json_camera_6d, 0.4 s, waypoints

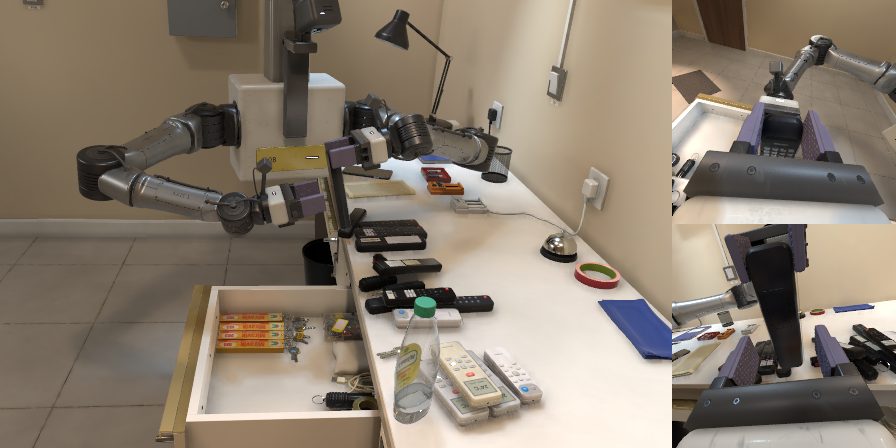R -42 -60 1274, 97 -23 11, 20 41 -89, 70. L -5 -146 1243, -97 23 -11, -20 -41 89, 46. Camera 793, 5 -91 -41
{"right": {"position": [-0.042, -0.060, 1.274], "rotation": [-0.155, -0.884, -0.441, 0.201, 0.409, -0.890], "gripper": 0.070}, "left": {"position": [-0.005, -0.146, 1.243], "rotation": [-0.157, -0.882, -0.445, -0.202, -0.412, 0.888], "gripper": 0.046}}

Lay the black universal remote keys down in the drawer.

{"right": {"position": [0.001, -0.070, 1.279], "rotation": [-0.155, -0.884, -0.441, 0.201, 0.409, -0.890], "gripper": 0.062}, "left": {"position": [-0.004, -0.146, 1.242], "rotation": [-0.158, -0.881, -0.445, -0.202, -0.412, 0.888], "gripper": 0.036}}
